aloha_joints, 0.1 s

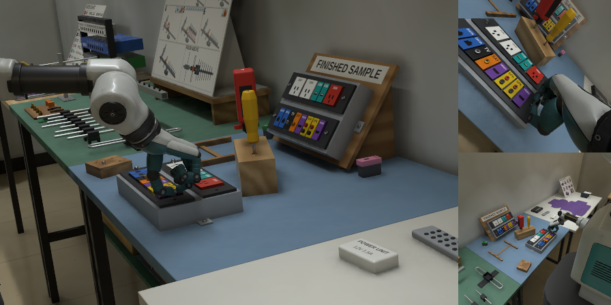R joints 15 48 60 71 -55 -45, 441 -571 51, 0 0 -100, 97 25 0, 0, tips 18 35 106, 19 56 108, 6 44 71, -10 41 63, -21 39 57. Torso joints 443. Base. Camera 50 -1807 455, 36 90 -25, 91 -40 -10
[0.259, 0.831, 1.051, 1.238, -0.966, -0.787, 0.00, 0.018, 0.035, 0.106, 0.019, 0.056, 0.108, 0.006, 0.044, 0.071, -0.010, 0.041, 0.063, -0.021, 0.039, 0.057, 0.443, 0.000, 0.000, 0.000]

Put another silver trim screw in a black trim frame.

[0.264, 0.823, 1.036, 1.235, -0.962, -0.799, 0.00, 0.018, 0.036, 0.106, 0.019, 0.056, 0.108, 0.006, 0.044, 0.071, -0.010, 0.041, 0.064, -0.021, 0.039, 0.057, 0.443, 0.000, 0.000, 0.000]
